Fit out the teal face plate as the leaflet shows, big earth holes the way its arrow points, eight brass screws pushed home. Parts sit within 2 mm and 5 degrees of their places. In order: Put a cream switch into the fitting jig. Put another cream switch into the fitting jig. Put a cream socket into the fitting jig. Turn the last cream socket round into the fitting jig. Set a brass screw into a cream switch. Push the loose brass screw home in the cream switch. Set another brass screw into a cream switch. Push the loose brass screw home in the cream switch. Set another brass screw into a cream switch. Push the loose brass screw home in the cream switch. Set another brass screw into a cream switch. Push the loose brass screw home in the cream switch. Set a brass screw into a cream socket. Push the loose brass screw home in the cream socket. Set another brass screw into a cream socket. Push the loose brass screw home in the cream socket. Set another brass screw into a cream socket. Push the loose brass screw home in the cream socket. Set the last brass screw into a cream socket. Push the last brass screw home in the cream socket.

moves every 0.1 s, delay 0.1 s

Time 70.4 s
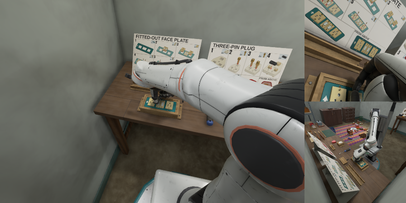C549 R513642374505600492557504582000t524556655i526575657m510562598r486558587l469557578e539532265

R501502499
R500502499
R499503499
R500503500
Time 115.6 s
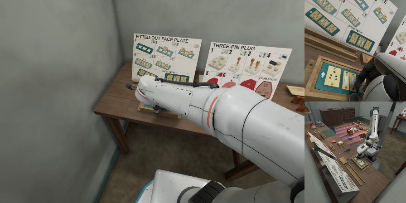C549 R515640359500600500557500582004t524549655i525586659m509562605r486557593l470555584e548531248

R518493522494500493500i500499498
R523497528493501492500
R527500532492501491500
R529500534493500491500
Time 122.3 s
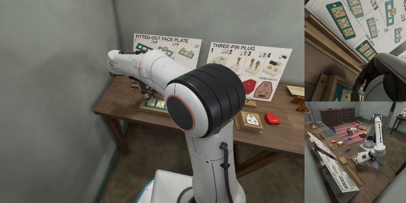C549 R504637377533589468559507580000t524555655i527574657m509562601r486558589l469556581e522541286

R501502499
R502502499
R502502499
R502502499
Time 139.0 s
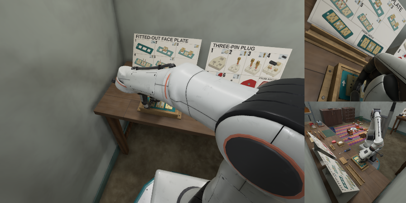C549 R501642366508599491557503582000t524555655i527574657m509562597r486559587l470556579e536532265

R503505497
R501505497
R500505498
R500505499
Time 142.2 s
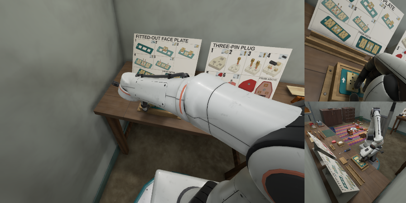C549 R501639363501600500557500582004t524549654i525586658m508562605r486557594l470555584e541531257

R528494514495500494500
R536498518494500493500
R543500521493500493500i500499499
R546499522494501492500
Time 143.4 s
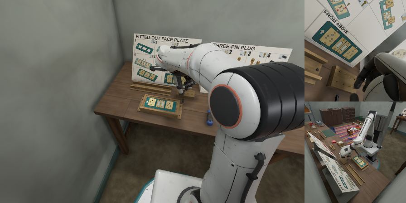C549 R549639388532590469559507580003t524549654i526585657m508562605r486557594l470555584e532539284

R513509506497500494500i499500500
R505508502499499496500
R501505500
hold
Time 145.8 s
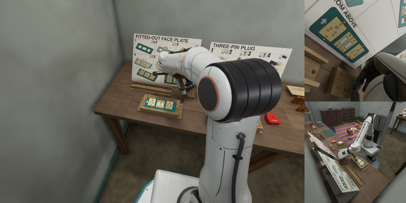C549 R552647391537586466560506580000t524557655i526576658m508561605r486557594l470555584e531542291

Rm500500498r500501498l500500498
Rt500501499i500497499m500500497r500501497l500501497
Rm500500496r500501496
Rl501501498
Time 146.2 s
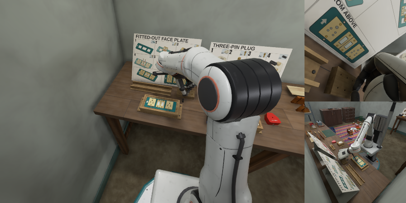C549 R552647391537586466560506580000t524555655i526575657m509562602r486558591l469556582e531542291

R501498499
R501496499m500500499
R501492499r499500499
R500488499
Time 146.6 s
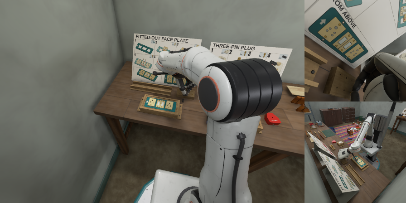C549 R552646391537586466560506580000t524555655i526575657m509562600r486558589l470557581e531542291

R500482498
R498477496501500501500
R486481488
R473490479501500501500
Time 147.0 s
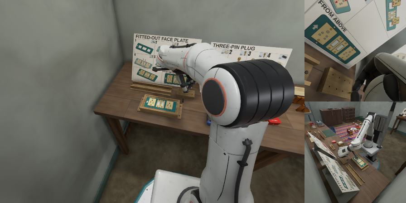C549 R549638389536587467559506580000t524555655i526575657m509562600r486558589l470557581e532540286

R464497474500500501500
R462499472500500502500
R464500472
R467500474500501502500
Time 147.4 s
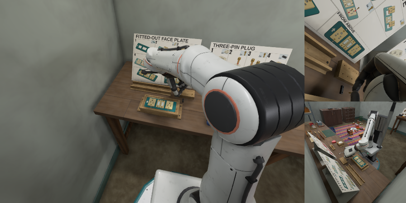C549 R534637378535588469559505581000t524555655i526575657m509562600r486558589l470557581e529537278

R472500479
R479501483
R488503490499500501500
R495504495
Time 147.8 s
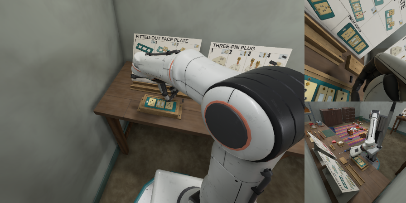C549 R530636371535589469559505580000t524555655i526575657m509562600r486558589l470557581e534535275

R498503498
R500501499
R501500499500500501500
hold
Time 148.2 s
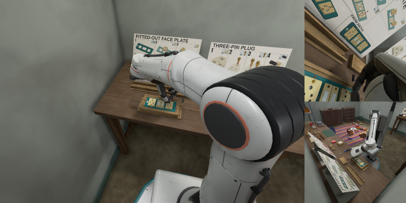C549 R530637370534589468559506580000t524555655i526575657m509562600r486558589l470557581e534535275

hold
hold
R500499500
R499500501
R499502501
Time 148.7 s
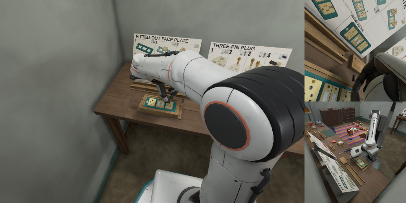C549 R530637370533589469559506580000t524555655i526575657m509562600r486558589l470557581e534535275

R500503500
R501503499
R502502499
R502502499
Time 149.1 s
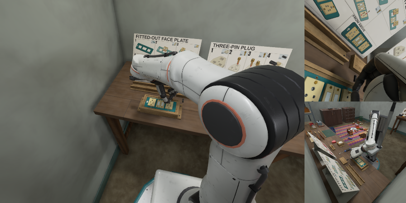C549 R529638371534589468559506580000t524555655i526575657m509562600r486558589l470557581e534535276

R502502499
R502502499
R501501499
R501501499
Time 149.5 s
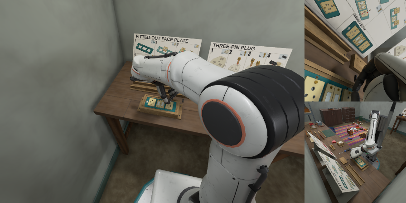C549 R530639371533589468559506580000t524555655i526575657m509562600r486558589l470557581e534535276

hold
hold
hold
R500498499
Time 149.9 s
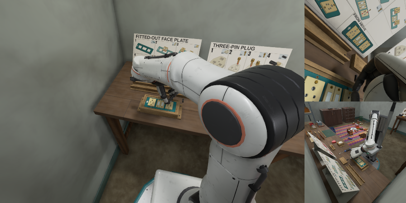C549 R530640371533589469559506580000t524555655i526575657m509562600r486558589l470557581e534535276

R500497499
R501494499
R501493500
R501494500
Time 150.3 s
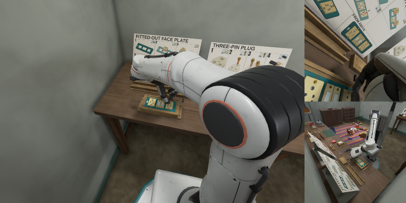C549 R523640371534589469559506581000t524555655i526575657m509562600r486558589l470557581e528537276

hold
hold
hold
R501501499
R501502499
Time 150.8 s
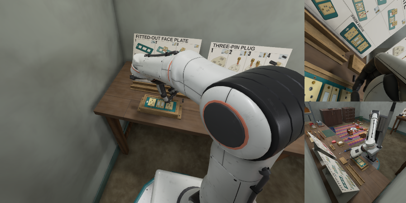C549 R530637371533589469559506580000t524555655i526575657m509562600r486558589l470557581e534535275

R501503499
R502502499
R502502499
R502501499
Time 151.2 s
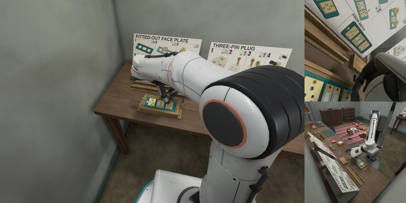C549 R530639370534589468559506580000t524555655i526575657m509562600r486558589l470557581e534535276

R502501499
R501501499
R501501499
R501501499
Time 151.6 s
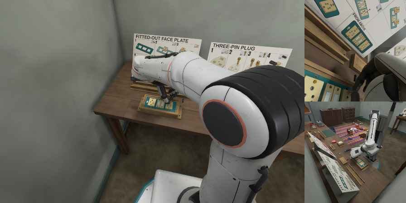C549 R530640370534589469559506580000t524555655i526575657m509562600r486558589l470557581e534535276

hold
hold
R499500499501500501500t501503498m500500499r500500499l500500499
R497501498502500502500t501504498i500498498m500500498r500500498l500500498
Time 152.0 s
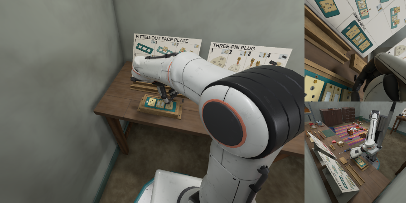C549 R530640371533589469559506580000t524555655i526575657m509562600r486558589l470557580e534535276

R497502498503500504500r500501498
R498503498505500506500m500500498
R501503498508500509500
R503502497510500512500
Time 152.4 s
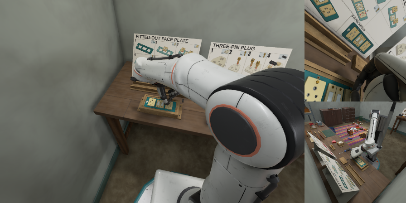C549 R529641370527593474559505581000t524556654i526575656m509562598r486558587l469557579e535534273

R504502497512500514500
R503503497511499513500
R501503497507500508500
R500504498
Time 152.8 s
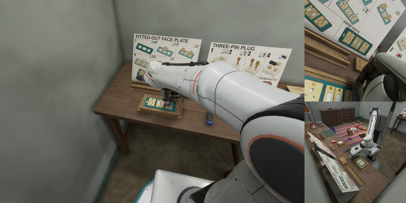C549 R528641371509599489557503582000t523556654i527575656m509562597r486558587l469557579e542532261

R500504500
R502505501
R503505500
R504506499
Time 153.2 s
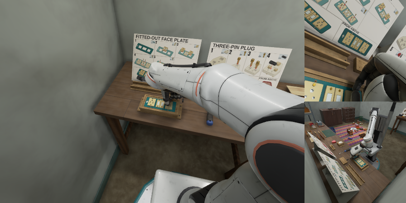C549 R528641371508599491558503582000t523556654i527575656m509562597r486558587l469557579e542531260

R502507497
R501507497
R500508498
R500508500
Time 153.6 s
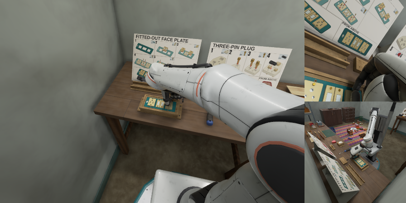C549 R528642371508599491558503582000t523556653i527575656m509562597r486558587l469557579e543531260

hold
R502507499t501502500r500500499
R502505498t501501500i500499500r500500499
R502503499t500499500i500501500r500500501
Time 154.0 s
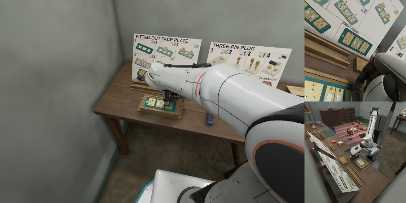C549 R528642371508599491558503582000t523556653i527575656m509562597r486558586l469557579e542531260

R502502499t500499500r500500501
R502501499t500498500i500502500
R501498498t500497501i499503500
R500495497500500501500t501494501i499508500m500500501r500500501l500500501
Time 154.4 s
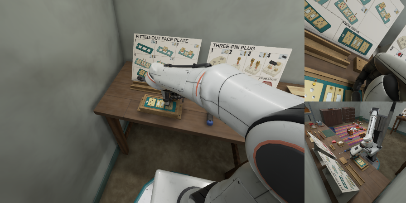C549 R528642370508599490558503582000t522554653i526577655m509562597r486558587l469557579e542531259

R499494495503499503500t501495502i499507501m500500503r500500503l500500502
R498496493505499504500t501497501r500499504l500500502
R498498492507500505500t501499501m500500503r500499504l501500502
R499499494506500505500m500500503r500500503l501500502
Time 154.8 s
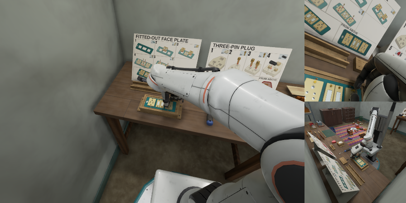C549 R527640369504600496557501582003t524549654i526584656m509562600r486557591l469557581e544531255

R500501496504500503500m500500503r500500502l501500502
R500503498m500500503l500500502
R500504499m500500503r500500501l500499502
R501505500
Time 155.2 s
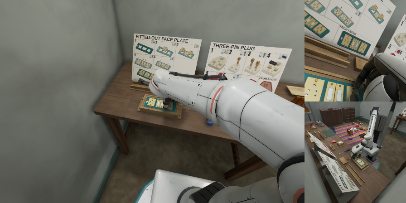C549 R526641367501600501557499582003t524549654i525584656m509561604r486557593l469556583e546531250

R501506500l501499501
R500505500
R500503499
hold
Ri499500501
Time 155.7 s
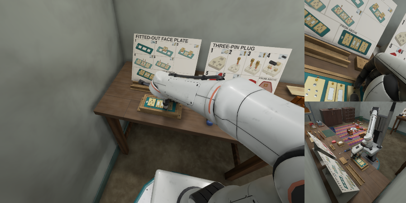C549 R527643368500600501557499582003t524549654i526584656m509561605r486557594l470555585e546531251

R500503499499500500500
hold
Ri499500502
R500502499
R500498499i499501502
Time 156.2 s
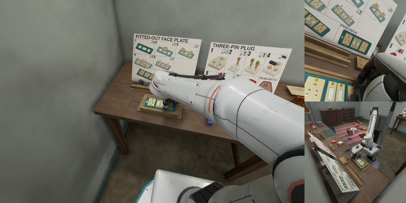C549 R527643368500600501557499582003t524549654i525584656m509561605r486557594l470555585e546531252

R500494499
R501491499
R501489499
Ri500499499
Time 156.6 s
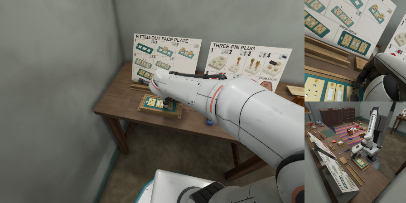C549 R527640368500600500557500582003t524549654i525586658m509561605r486557594l470555585e546531250

hold
R500499500
hold
hold
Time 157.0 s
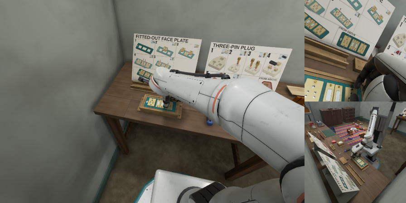C549 R527639367500600500557500582003t524549654i525585657m509561605r486557594l470555585e546531250

R501501500
R500502500
R500503500
R500503500
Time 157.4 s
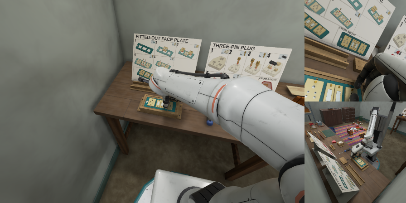C549 R526639368500600500557500582003t524549654i525585657m509561605r486557594l470555585e546531250

R500504499
R500504499
R501504499
R501504500
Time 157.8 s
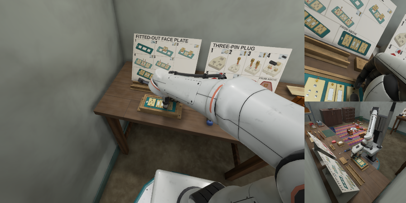C549 R526641368501600500557500582003t524549654i525585657m509561605r486557594l470555585e546531251

R501504500
R500504499
R500504499
R500504499
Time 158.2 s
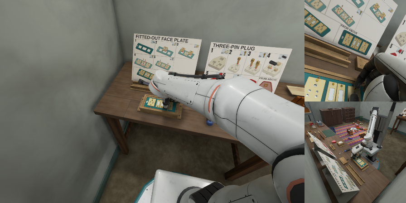C549 R526642368500600500557500582003t524549654i525585656m509561605r486557594l470555585e545531252

hold
hold
R500498498
R500493498
R500491498
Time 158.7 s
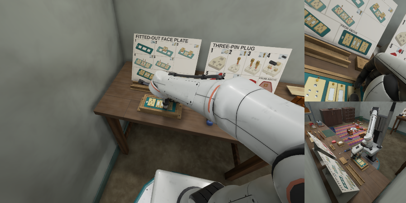C549 R526642368500600500557500582003t524549654i525585657m509561605r486557594l470555585e546531252

R500492499i500499500
R500495499
hold
Ri500499499
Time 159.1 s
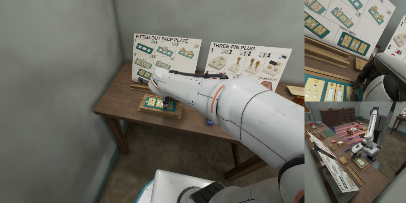C549 R526640367500600500557500582003t524549654i525585657m509561605r486557594l470555585e546531250

hold
hold
hold
R500499500
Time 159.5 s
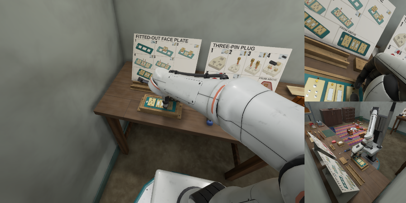C549 R526639367500600500557500582003t524549654i525585657m509561605r486557594l470555585e546531250

hold
R501499500
R501499500i500499499
hold
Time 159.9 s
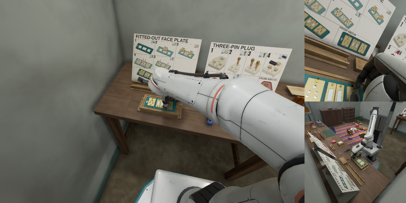C549 R526639367500600500557500582003t524549654i525585657m509561605r486557594l470555585e546531250

hold
hold
hold
R501501500
R501503500
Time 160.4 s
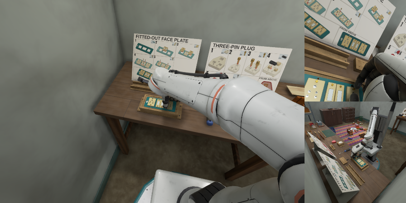C549 R526639367500600500557500582003t524549654i525585656m509561605r486557594l470555585e546531250

R501503500
R501503500
R501503500i500499500
R501502500
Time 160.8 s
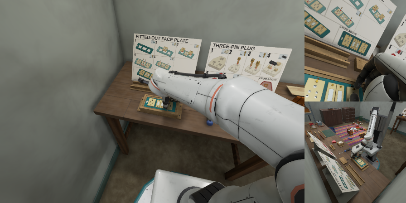C549 R526641368500600500557500582003t524549654i525584656m509561605r486557594l470555585e546531251

R501501501
R502500501
R502500502i500501500
R502499502
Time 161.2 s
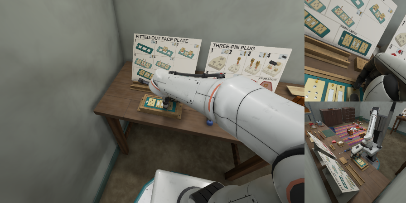C549 R527642368500600500557500582003t524549654i525584656m509561605r486557594l470555585e545531252

R502497501
R501495500
R501494499
R500494499
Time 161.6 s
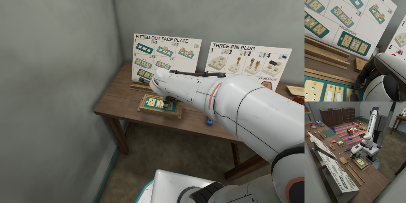C549 R527640369500600500557500582003t524549654i525585656m509562605r486557594l470555585e546531251

hold
hold
hold
R501499500
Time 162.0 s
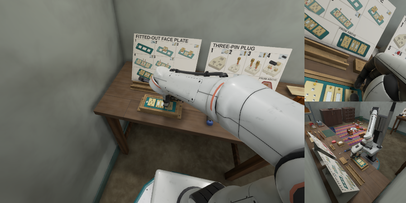C549 R527639369500600500557500582003t524549654i525585656m509562605r486557594l470555585e546531251

R501499499
R500499496
R499500493
R499502495
R500504498
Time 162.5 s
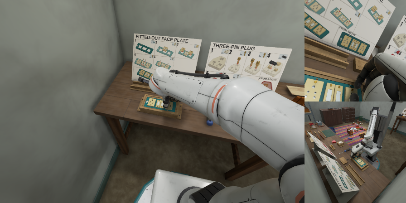C549 R526639367500600500557500582003t524549654i525585656m509562605r486557594l470555585e546531250

R500504500
R501503500
R501503500
R501503500
